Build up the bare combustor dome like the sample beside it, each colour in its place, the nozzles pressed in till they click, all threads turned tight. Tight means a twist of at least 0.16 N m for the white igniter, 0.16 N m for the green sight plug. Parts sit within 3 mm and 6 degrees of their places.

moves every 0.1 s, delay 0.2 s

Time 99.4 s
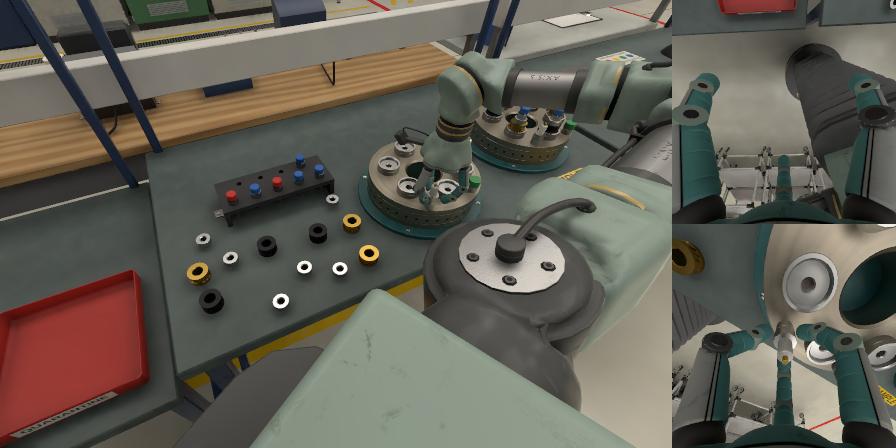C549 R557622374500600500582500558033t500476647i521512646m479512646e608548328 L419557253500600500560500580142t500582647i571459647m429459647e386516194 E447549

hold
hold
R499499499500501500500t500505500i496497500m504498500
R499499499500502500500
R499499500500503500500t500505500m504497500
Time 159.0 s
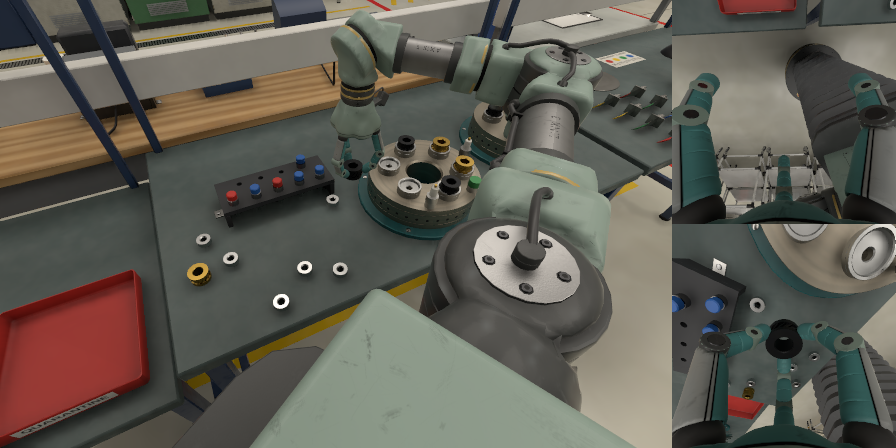C549 R518611389500600499539499408036t500475646i522513647m477513646e579555354 L420557253500600500560500580142t500582647i571459647m429459647e386517194 E447549

R548509540501494500500
R538513531501496500500
R524516519
R513513509
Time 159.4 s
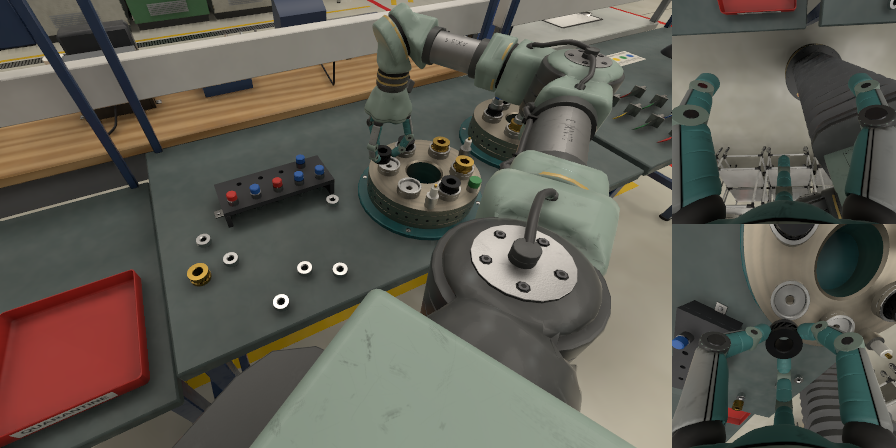C549 R534614403500600499546500411036t500475646i522513647m477513646e583555352 L419557253500600500560500580142t500582647i571459647m429459647e386517194 E447549

R505508503
hold
hold
R500498498
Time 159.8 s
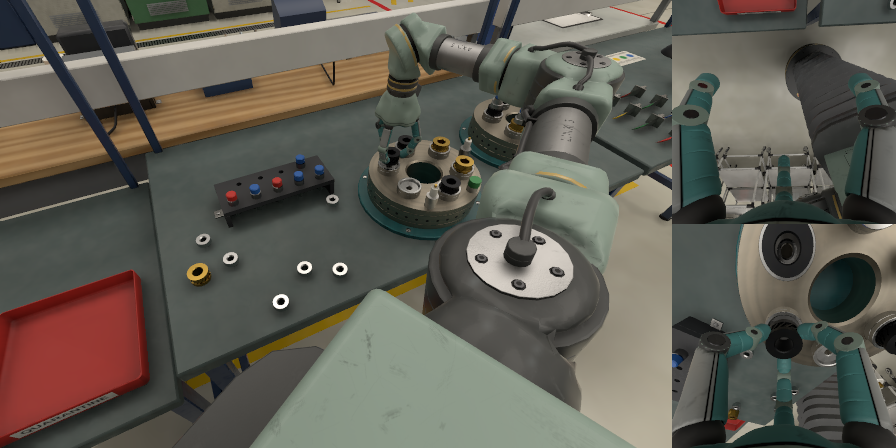C549 R537618406500600500547500412036t500475646i522513647m477513646e583555352 L419557253500600500560500580142t500582647i571459647m429459647e386517194 E447549

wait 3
R500498498
R500499498
R499501498
R500502498
R500503498
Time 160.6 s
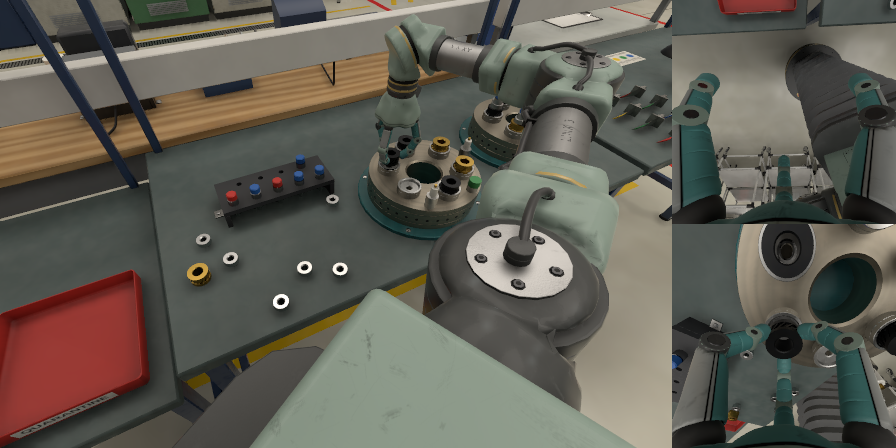C549 R537619406500600500547500412036t500475646i522513647m477513646e583555352 L419557253500600500560500580142t500582647i571459647m429459647e386517194 E447549

R500503498
R500503498
R500503499
R500502499
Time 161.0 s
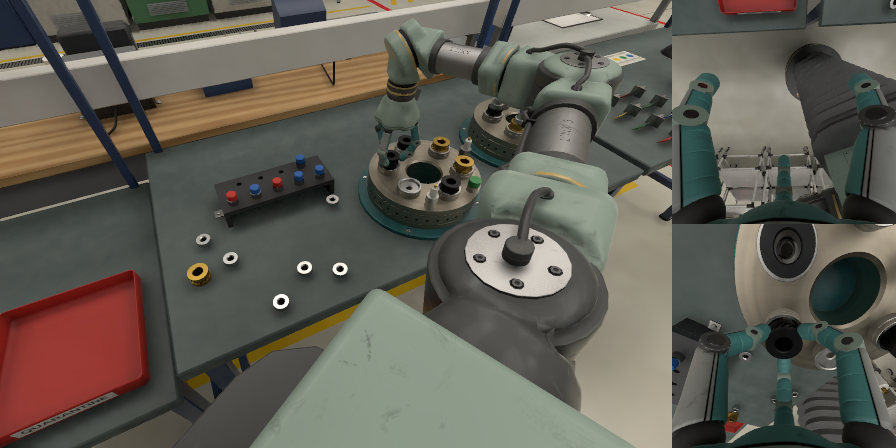C549 R537621406500600500547500412036t500475646i522513647m477513646e583555352 L419557253500600500560500580142t500582647i571459647m429459647e386517194 E447549

hold
Rt500515494i478488489m520490490
hold
hold
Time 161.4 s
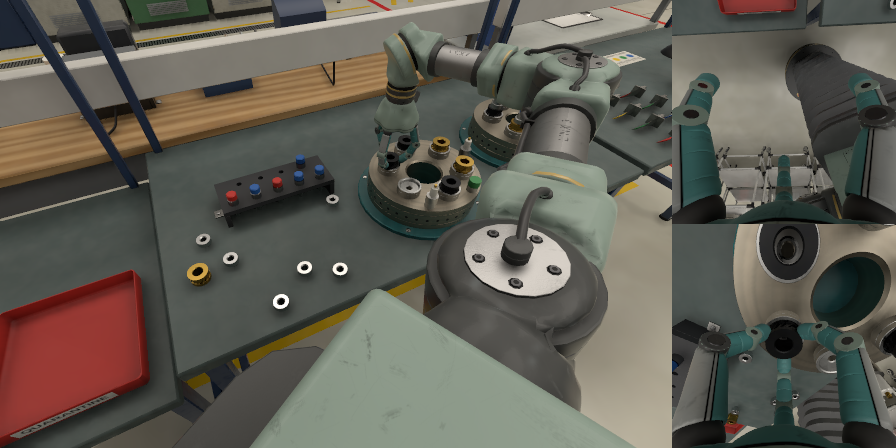C549 R537622406500600500547500412036t500475646i522513647m477513646e583556352 L419557253500600500560500580142t500582647i571459647m429459647e386517194 E447549

R500499498t500508498i489494496m511495496
Rt500500499i500499500m501500500
Rt500499500i501501500m499501500
R500497498t500497500i502501500m498501500
R501490498t500497500i503502500m497502500
R500480498t500492500i508505500m493504500
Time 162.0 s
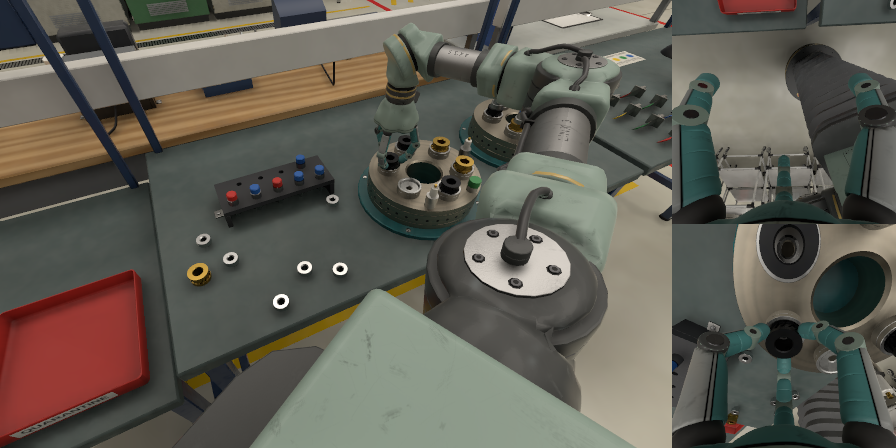C549 R537622406500600500547500412040t500473646i524514647m475514646e583556352 L419557253500600500560500580142t500582647i571459647m429459647e386517194 E447549

R495466495t500491500i508505500m493504500
R487455490
R475452482
R463455475
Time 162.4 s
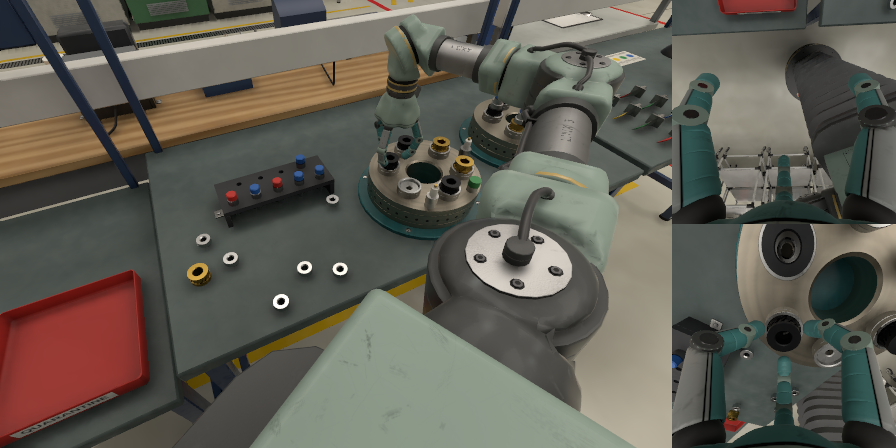C549 R536615405500600500547500412056t500464646i531518647m469518646e583555352 L419557253500600500560500580142t500582647i571459647m429459647e386517194 E447549

R454464469e479495511
R448473465e475495513
R445482463500499500500e473495513
R444489461e468496514
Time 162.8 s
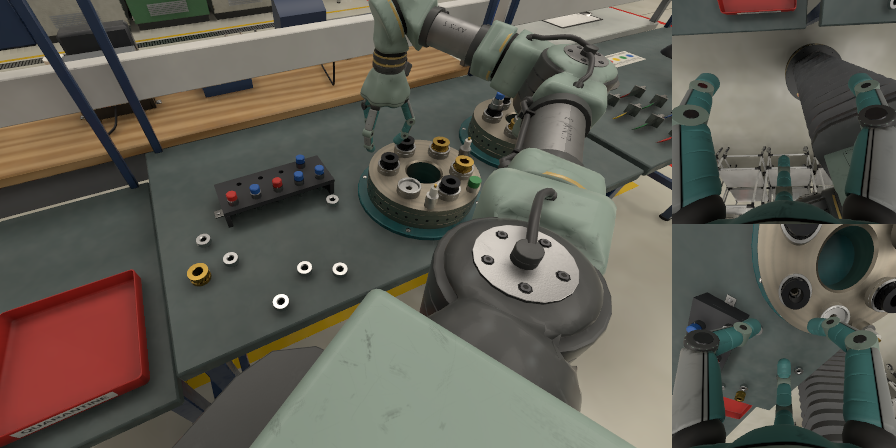C549 R525602398500600500547500412060t500462646i533519647m468519646e578554355 L419557253500600500560500580142t500582647i571459647m429459647e386517194 E447549

R443494460
R443498460
R443501460
R443504461499500500500
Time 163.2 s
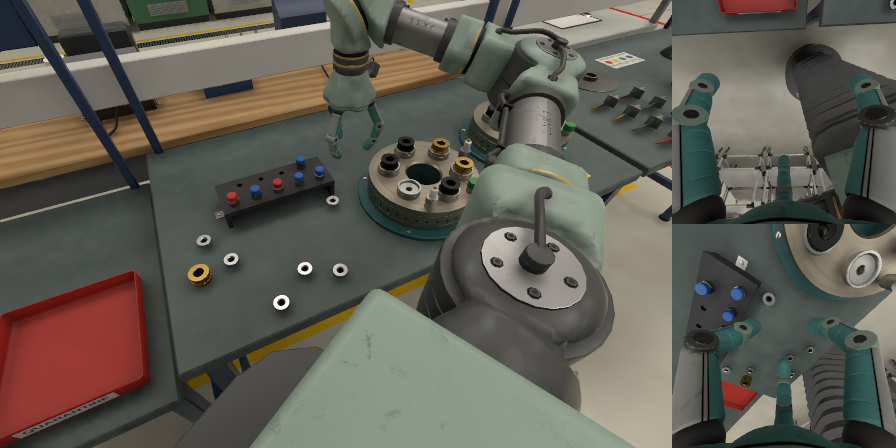C549 R506599386500600501548501412060t500462646i533519647m468519646e569553359 L420558253500600500560500580142t500582647i571459647m429459647e386517194 E447549

R443507461
R443510461
R443512461
R444514461
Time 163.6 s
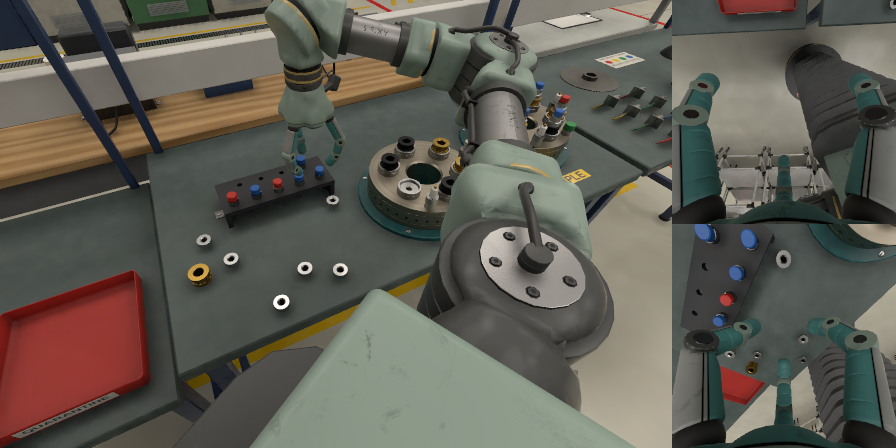C549 R487601373501600500547500412060t500462646i533519647m468519646e554554364 L420558253500600500560500580142t500582647i571459647m429459647e386517194 E447549

R444516462
R445519462
R446522463
R447525463
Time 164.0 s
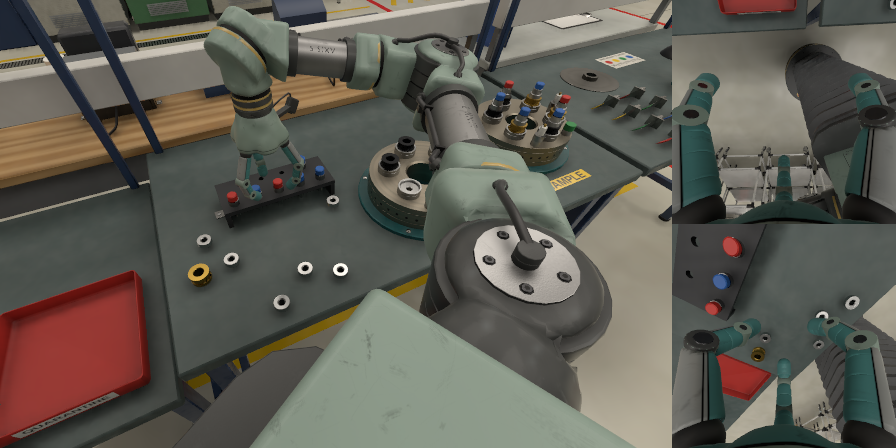C549 R469606361501600500547500412060t500462646i533519647m468519646e536558366 L420558253500600500560500580142t500582647i571459647m429459647e386517194 E447549

R448528464
R450531465
R453536467
R457540470
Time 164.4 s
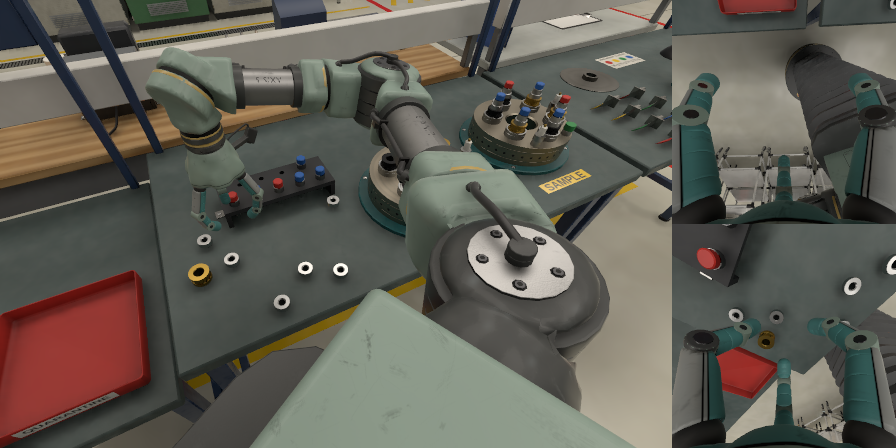C549 R451615350501600500548499412060t500462646i533519647m468519646e517565364 L420558253500600500560500580142t500582647i571459647m429459647e387517194 E447549

R465542475
R474541481
R484535488
R492527494
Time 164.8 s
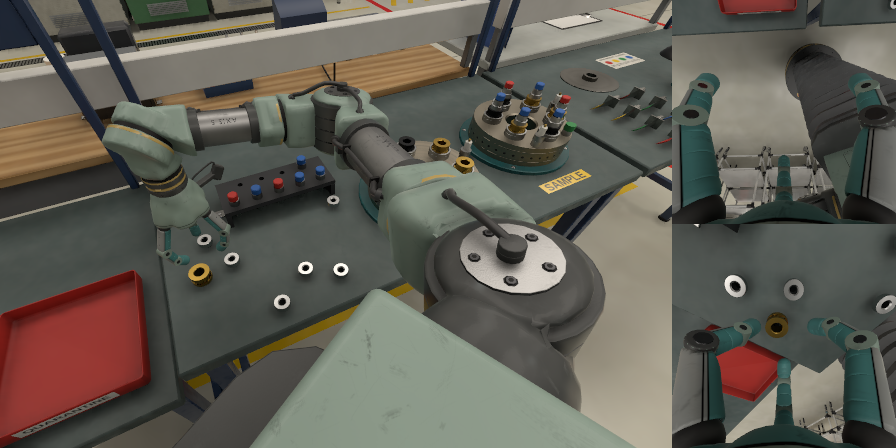C549 R438628340501600500547499412060t500462646i533519647m468519646e504574359 L420558253500600500560500580142t500582647i571459647m429459647e387517194 E447549

R497515497
hold
R501501499
hold
